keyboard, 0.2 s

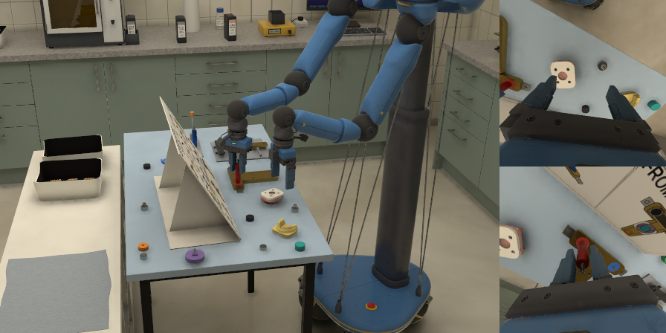R -42 991 2101, 0 100 0, -87 0 49, 29. L 111 959 1950, 0 100 0, 43 0 -90, 94. Base. Camera 1065, 0 42 91, 100 0 0

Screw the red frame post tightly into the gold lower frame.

R> r1 q13
